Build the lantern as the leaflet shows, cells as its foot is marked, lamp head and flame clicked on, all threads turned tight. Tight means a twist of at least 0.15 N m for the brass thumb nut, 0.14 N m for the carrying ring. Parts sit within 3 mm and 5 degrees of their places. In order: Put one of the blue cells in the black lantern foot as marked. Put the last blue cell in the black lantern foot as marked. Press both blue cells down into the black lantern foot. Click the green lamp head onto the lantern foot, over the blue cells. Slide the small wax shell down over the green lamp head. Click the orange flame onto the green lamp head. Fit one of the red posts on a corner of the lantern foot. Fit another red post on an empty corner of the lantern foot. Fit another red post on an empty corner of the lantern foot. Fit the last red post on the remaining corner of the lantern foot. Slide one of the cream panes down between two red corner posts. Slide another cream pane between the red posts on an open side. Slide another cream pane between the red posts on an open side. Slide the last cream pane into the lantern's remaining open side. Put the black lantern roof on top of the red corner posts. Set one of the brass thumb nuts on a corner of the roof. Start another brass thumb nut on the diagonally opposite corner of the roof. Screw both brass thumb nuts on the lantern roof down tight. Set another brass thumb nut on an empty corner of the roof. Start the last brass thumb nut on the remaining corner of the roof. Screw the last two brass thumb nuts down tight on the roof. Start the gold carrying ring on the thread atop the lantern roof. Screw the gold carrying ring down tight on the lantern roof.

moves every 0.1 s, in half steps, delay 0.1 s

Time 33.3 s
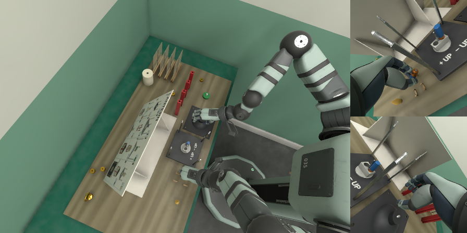C568 R544690322476597504404476517040t513513604i518565605m503566605r490566602e610606362 L529699267509599509596494472008t512473605i520453606m505451605r491465548e550591217

L494470536553490475500t501486496
L494470536551488474500t501487496e480540414
L496470538551488474500t502485495
L496470538553488475500t501487496i498506498
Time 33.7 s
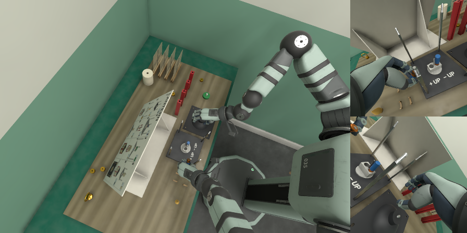C568 R544690322476597504404476517040t513513604i518565605m503566605r490566602e610606362 L528692276524586546596486476008t512473605i521453606m505451605r491464547e546597199

L496472538553490475500t501486496
L496472538553490475500
L498476538551488474500t502485495i498508497m500507497
L498486538548488476500t502484494i498509496m500508496
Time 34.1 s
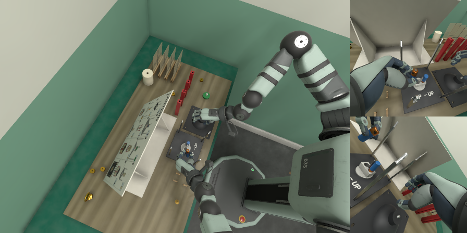C568 R544690322476597504404476516040t513513604i518565605m503566605r490566602e611606362 L527686286533557575594477476008t513473605i520452606m505451605r491464547e544609190

L498522528539492482500t502485495i499508497m499507497
L500558518525496489500t502484495i499508497
L502570509512498494500t501485496m499507497
L502556502t501488496i498506498m500506497
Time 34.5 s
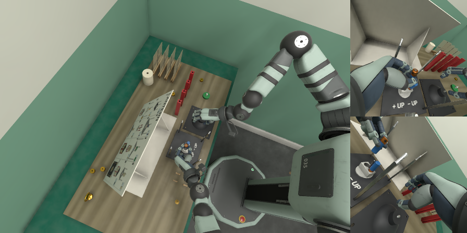C568 R544690322476597504404476517040t513513604i518565605m503566605r490566602e610606362 L527691292535533588592471474008t513472605i520453606m505451605r491464547e541625192

L502536498
L504520499
L502508500
L502502500
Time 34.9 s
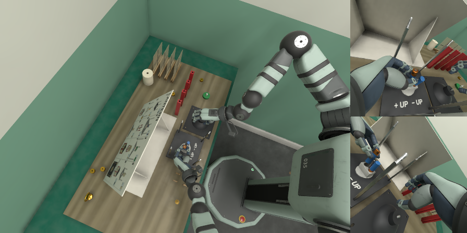C568 R544690322476597504404476516040t513513604i518565605m503566605r490566602e610606362 L527698292535532588592471474008t513473605i520452606m505451605r491464547e541630193

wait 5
L502498500
hold
hold
hold
L503500503496502501500
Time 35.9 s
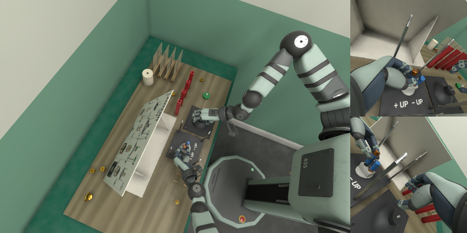C568 R544690322476597504404476517040t513513604i518565605m503566605r490566602e610606362 L527699292535533588592471474008t513473605i520452606m505452605r491464547e541630194

L505502505489504504500
L503502503489502504500
L502504500493502503500
L502506500
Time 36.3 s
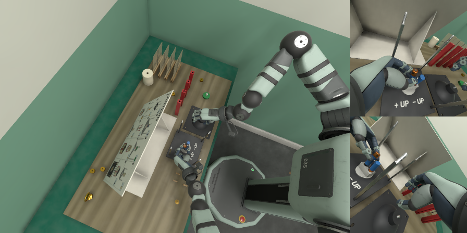C568 R544690322476597504404476517040t513513604i518565605m503566605r490566602e610606362 L527699293536539585592472474008t513473605i520452606m505452605r491464547e541627195

hold
L500502498
L498500500
hold
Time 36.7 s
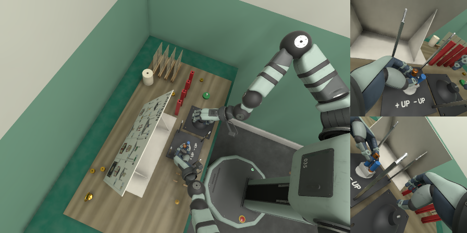C568 R544690322476597504404476517040t513513604i518565605m503566605r490566602e610606362 L527700293536539585592472474008t513473605i520452606m505452605r491464547e541628196

L500500500
L498500500
L498500500
L500500500501500504500
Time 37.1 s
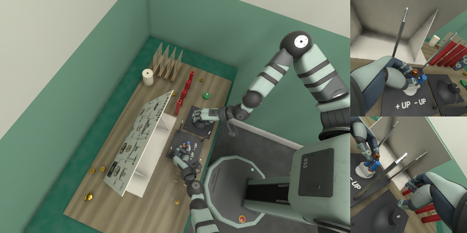C568 R544690322476597504404476517040t513513604i518565605m503566605r490566602e610606362 L526701293536539585592472474008t513473605i520452606m505452605r491464547e541628196

L502500498502500509500
L504500499503500513500t500488497m500506497
L507500497504498517500
L509500498506498520500
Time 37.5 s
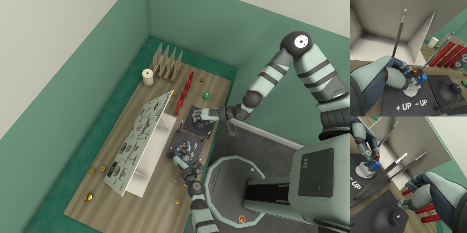C568 R544690322476597504404476517040t513513604i518565605m503566605r490566602e610606362 L527701293532540586594480474008t513473605i520452606m506452604r491464547e541630196

L507500497505500522500
L509500498505500522500
L509500498506500520500
L507502497505500515500
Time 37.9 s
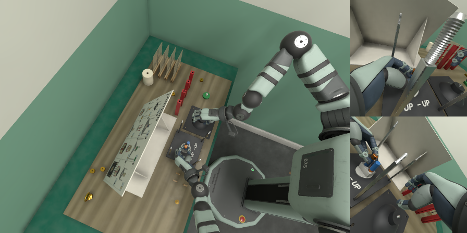C568 R544690322476597504404476517040t513513604i518565605m503566605r490566602e610606362 L528701293526541588596496473008t513473605i519453606m506452604r491464547e541634196

L505502497504500511500
hold
Lt500487496i500505498
L502498500
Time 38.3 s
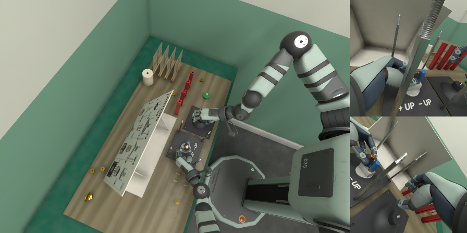C568 R544690322476597504404476517040t513513604i518565605m503566605r490566602e610606362 L528702293524540588596501473008t513473605i520453606m506452604r491464547e541636196

hold
hold
hold
Rt504502500i500504500
Rt525514499i501517499m500510502r500504500
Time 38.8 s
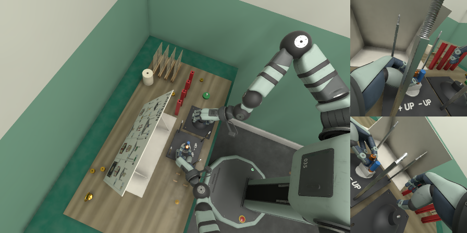C568 R544690322476597504404476517040t513513604i518566605m503566605r490566602e610606362 L528702293524540588596501473008t513473605i521453605m506452604r491464547e541636196

Rt542533488i502534492m500532500r499514500
Rt541550474i504547479m500550490r497534496
Rt517557463i504537478m500549480r496543486
Rt492547467i503521484m500532481r497540479
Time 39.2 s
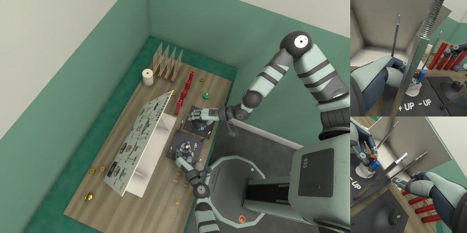C568 R544690322476597504404476517041t562559582i521612589m503614599r487598599e610606362 L528702293524540588596501473008t513473605i521453605m506452604r491464547e541636196

Rt489525481i501508493
Rt493508495i499500501m500503497
Rt499495504i495483515m500482513r500495504
Rt494483510i492456525m500441516r501462519
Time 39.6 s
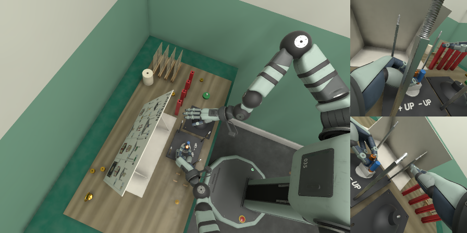C568 R544690322476597504404476517024t551583566i521616587m503623591r486620584e610606362 L528702293524540588596501473008t513473605i521453605m506452604r491464547e541636196

Rt485472509i493432520m501417489r504425505
Rt474464501i497442509m502431465r506424472
Rt475469494m501466462r505452455
Rt483479494m501492480
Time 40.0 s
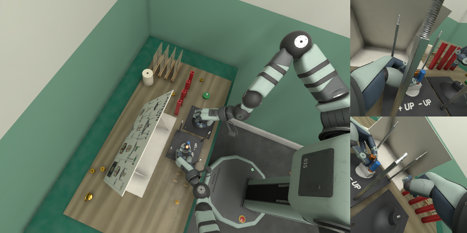C568 R544690322476597504404476517000t528549572i514548607m505538572r491536569e610606362 L528702293524540588596501473008t513473605i521453605m506452604r491464547e541636196

Rm501498494
Ri500497499m500500495
R502490498t497498498i500494498 Lt500493498i499502499m499503498
R502474498t498498499 L500498500t499500500i500501500m500501500
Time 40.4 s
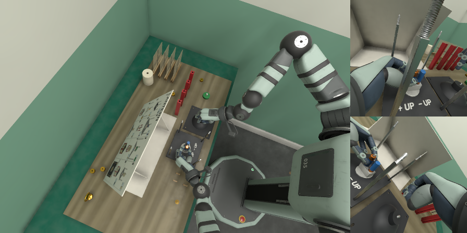C568 R544690322476597504404476517000t519539568i514543605m505537563r492534556e611606362 L528702293524540588596501473009t513473605i521452605m506452604r491464547e541636196

R498458491500502502500i500497499 Lt500501500i500499500m500499500
R491446475500506502500
R480442452501512504500 Lt500500499i500499500m500499500
R469446428501518506500 L500498498t500501500i500498500m500498500
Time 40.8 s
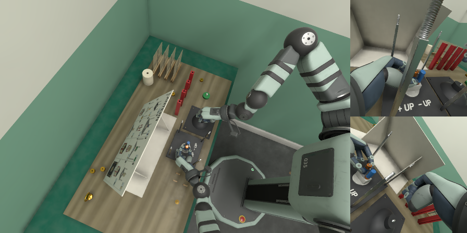C568 R542680318475597505406474521000t518537568i514540604m505537562r492534556e607598355 L528702293524541588596501473012t512475605i521451606m506450604r491464547e541636197

R462470414498524508500 L498498491t500505500i500495500m500494500
R459506407498526510500 L496496481t500507500i500491500m500491501r500501504
R464534414498524510500e420524355 L494494464i500490500m500491501r500502505
R471548428498520508500e442526358 L489492448i499493500m500495501r500502506e506492454
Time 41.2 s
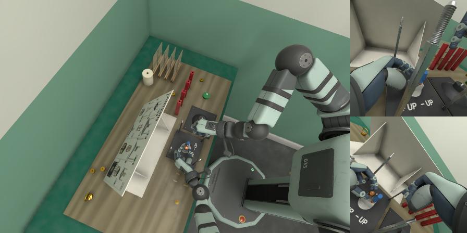C568 R533679300470595508412469536000t518537568i514540604m505537562r492534556e589596326 L527701289524540588596501473026t512481605i521443606m506442605r492465550e541635194

R481550449499516506500e461530389 L487486431t500501500r500501505
R490548471e476536433 L482476414
R498538489500504502500e486532472 L483470412494502507500
R502524498 L485468421484506515500
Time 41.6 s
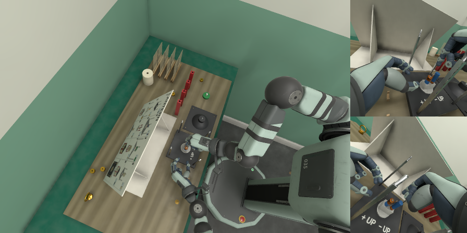C568 R529689293468594511416467543000t518537568i514540604m505537562r492534556e583602310 L523697272524542588596502473030t512482605i520440606m506440606r492466555e545630179

R504512501 L491470441474510525500
L496480462466514533500
L503488478461514536500
L505490485461514538500
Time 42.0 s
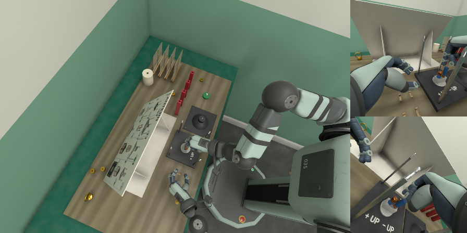C568 R529691293468594511416467543000t518537568i514540604m505537562r492534556e582603309 L521694262519565574592516463030t512482605i520440606m506440606r492466555e548617173

L505492487461514538500
L505492485461514538500
L505492485461514538500
L505492485461514538500
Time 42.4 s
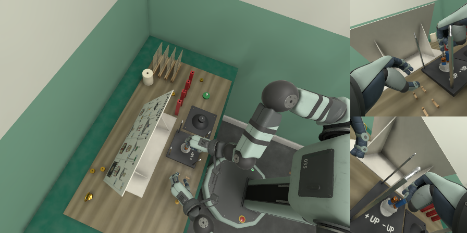C568 R529691293468594511416467543000t518537568i514540604m505537562r492534556e582603310 L521693258503586551581528448030t512482605i520440606m506440606r492466555e549608175

L505494487464514535500
L507494487466512531500
L507496489472510526500
L504496493479508522500
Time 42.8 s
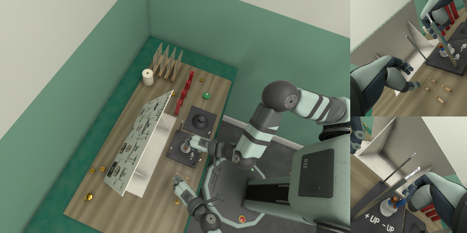C568 R529691293468594511416467543000t518537568i514540604m505537562r492534556e582603309 L521692254485594530569532435030t512482605i520440606m506440606r492466555e549601179

L505498495484506515500
L503498497490504508500
L502498498495502505500
hold
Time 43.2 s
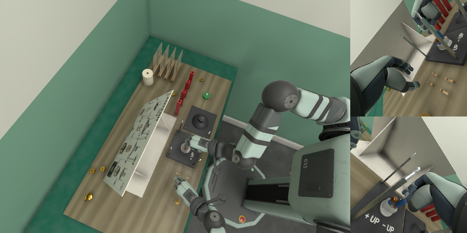C568 R529691293468594511416467543000t518537568i514540604m505537562r492534556e582603309 L521692253479595523564531430030t512482605i520440606m506440606r492466555e549599181

hold
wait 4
L503498503
R503498503
R503498505 L503500503
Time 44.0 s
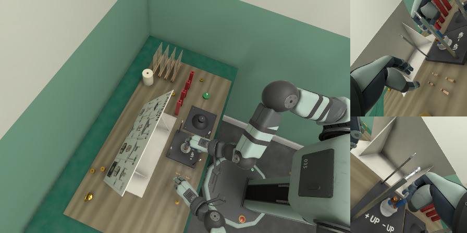C568 R529691293468594511416467543000t518537568i514540604m505537562r492534556e582603310 L521692253479595523564531430030t512482605i520440606m506440606r492466555e549599182

hold
hold
hold
R504508501
R504518499
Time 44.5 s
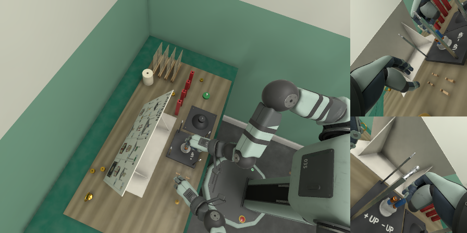C568 R529691293468594511416467543000t518537568i514540604m505537562r492534556e582604310 L521693253479595523564531430030t512482605i520440606m506440606r492466555e549599182

R502518498
R502512500
R502510500
R504510501
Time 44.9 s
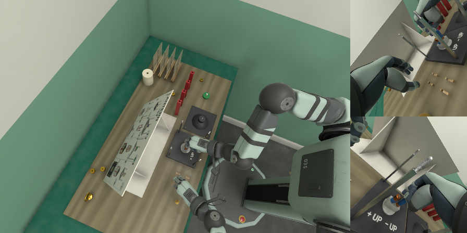C568 R529694293468594511416467543000t518537568i514540604m505537562r492534556e582606309 L521693253479595523564531430030t512482605i520440606m506440606r492466555e549599182

R503510503
R505508505
R507508506
R507508504
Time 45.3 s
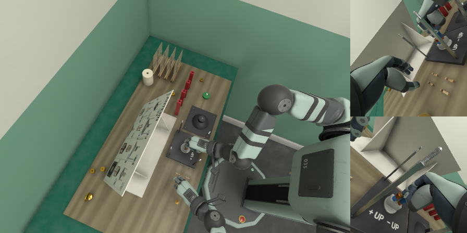C568 R530697294468594511416467543000t518537568i514540604m505537562r492534556e581608309 L521693253479595523564531430030t512482605i520440606m506440606r492466555e549599182

R506506501
R506504499
hold
R504502501i500499500
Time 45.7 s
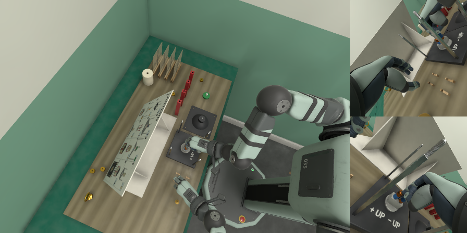C568 R530698294468594511416467543000t518537568i514541605m505537562r492534556e581608309 L521692253479595523564531430030t512482605i520440606m506440606r492466555e549599182

hold
hold
R504506501
R504512501
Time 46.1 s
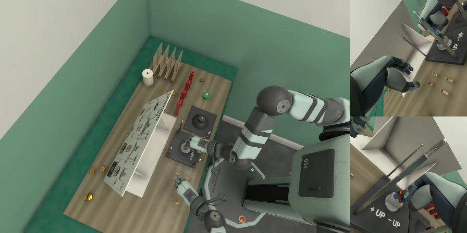C568 R530698294468594511416466543000t518537568i514540605m505537562r492534556e581609309 L521692253479595523564531430030t512482605i520440606m506440606r492466555e549599182

R504518501
R504522501
R502522502500500498500i500499500
R502522502
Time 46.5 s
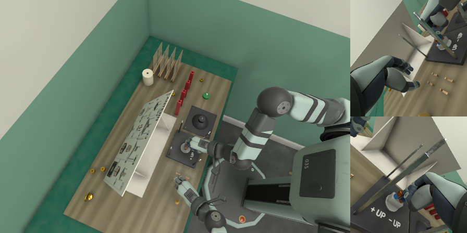C568 R530698294466593511417465543000t518537568i514541605m505537562r492534556e581610308 L521692253478595523564532430030t512482605i520440606m506440606r492466555e549599182

hold
Ri500499500
Ri500498499
R502518502i500499500
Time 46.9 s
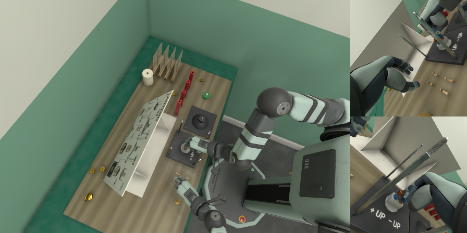C568 R530698294466593511417464543000t518537568i514542605m505537562r492534556e581610308 L521692253478595523564532430030t512482605i520440606m506440606r492466555e549599182

R499514504i500497499
R499510506
R499506504i500498499
R502498502
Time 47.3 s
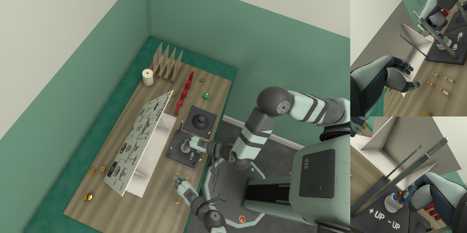C568 R529698294467594511416466543000t518537568i515539604m505537562r492534556e581609309 L521693253479595523564531430030t512482605i520440606m506440606r492466555e549599182

R504488501
R505474503
R506464508i500501501
R512474521
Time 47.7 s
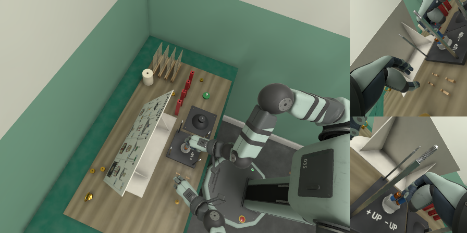C568 R530694295468594511416466543000t518537568i515539604m505537562r492534556e582605310 L521692253479595523564531430030t512482605i520440606m506440606r492466555e549599182

R515490532i500501501 L504498501
R510500527
R506502512
R504506501
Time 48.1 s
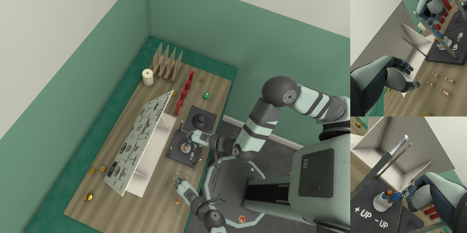C568 R531693300468594511416466543000t518537568i515539604m505537562r492534556e583603313 L521692253479595523564531430030t512482605i520440606m506440606r492466555e549599182

R502508498
R502510500
R503510503
R504510501
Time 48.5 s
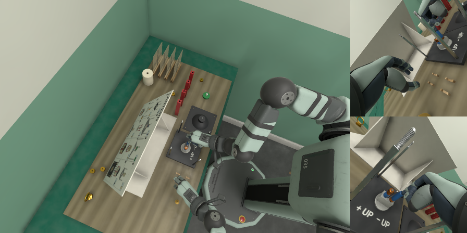C568 R531694299468594511416466543000t518537568i515539604m505537562r492534556e582605313 L521692253479595523564531430030t512482605i520440606m506440606r492466555e549599182

R504512499
R506514499i499502500
R506516499
R506516499
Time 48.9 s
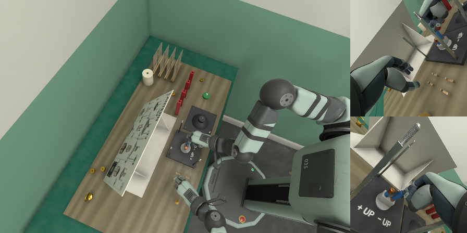C568 R532696299467594511416466543000t518537568i514541605m505537562r492534556e582606312 L521692253478595523564531430030t512482605i520440606m506440606r492466555e549599182

R506516499
hold
R506510499
hold
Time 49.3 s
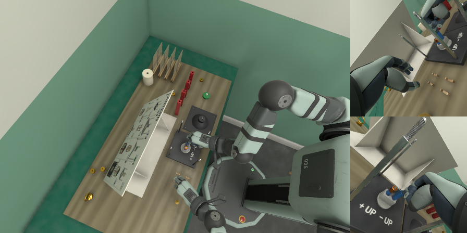C568 R532696299467594511416465543000t518537568i514540605m505537562r492534556e582607312 L521692253478595523564531430030t512482605i520440606m506440606r492466555e549599182

hold
hold
R504512501
R502516500e496516507
R502518500
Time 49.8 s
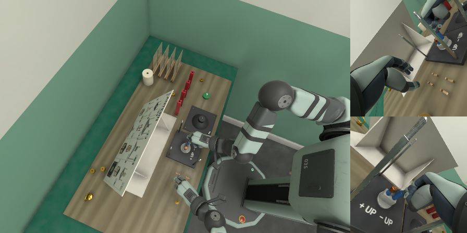C568 R532697299467594511416466543000t518537568i514540605m505537562r492534556e582607312 L521692253478595523564531430030t512482605i520440606m506440606r492466555e549599182

R504518501
hold
hold
R504514501
R504516501i500501500
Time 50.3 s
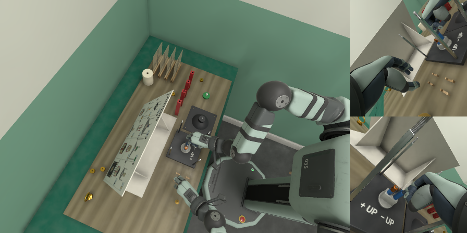C568 R532698299467594511417465543000t518537568i514541605m505537562r492534556e581609313 L521692253478595523564531430030t512482605i520440606m506440606r492466555e549599182

R504520501
R504522501i500502500
hold
hold
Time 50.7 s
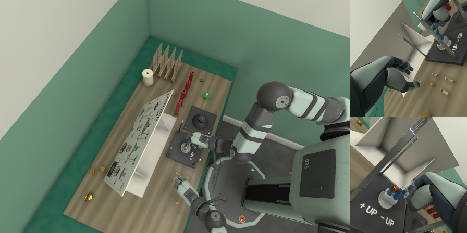C568 R531698299466593511417465543000t518537568i515540605m505537562r492534556e581609313 L521692253478595523564532430030t512482605i520440606m506440606r492466555e549599182

R504510501
R504494501
R502468502
R503440503i499503500
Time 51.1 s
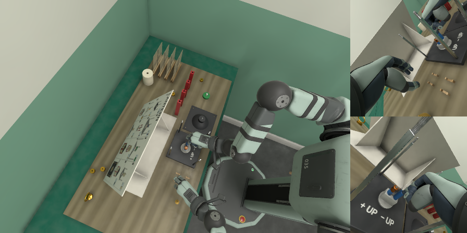C568 R531697299468594511416466543000t518537568i515540604m505537562r492534556e582606313 L521693253479595523564531430030t512482605i520440606m506440606r492466555e549599182

R510414508i500501500
R516408522498500498500
R526432559498498491500i500501500
R536464594497496487500i499500500e560460618
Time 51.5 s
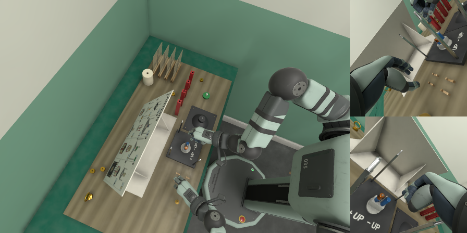C568 R533680302469594510416468543000t518537568i515539604m505537562r492534556e589592322 L521692253478595523564532430030t512482605i520440606m506440606r492466555e549599182

R543480612495496487500i499500500e575476633
R544484616495498487500i500501501e590486631
R547488611497496487500i500502501e600498623
R547496609497496485500e604512613
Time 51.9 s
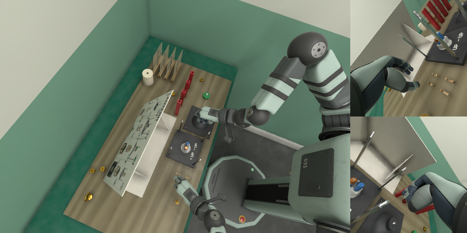C568 R542677325478597507412478542000t518537568i515539604m505537562r492534556e607588349 L521692254479595523564531430030t512482605i520440606m506440606r492466555e549599182

R545514609497496485500
R542534608495496487500
R540546605497496487500
R540550603497496487500
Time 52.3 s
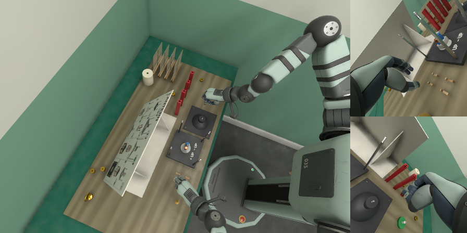C568 R551681346488599503409488540000t518537568i515540605m505537562r492534556e627595367 L521692253478595523564531430030t512482605i520440606m506440606r492466555e549599182

R540550597499496487500
R537548590498496489500e553544530
R531544574498498491500e538542523
R524542557497498493500e519534515
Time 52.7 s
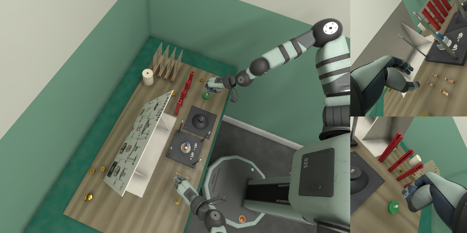C568 R559692366497600500407497538000t518537568i515540605m505537562r492534556e639604374 L521692254478595523564531430030t512482605i520440606m506440606r492466555e549599182

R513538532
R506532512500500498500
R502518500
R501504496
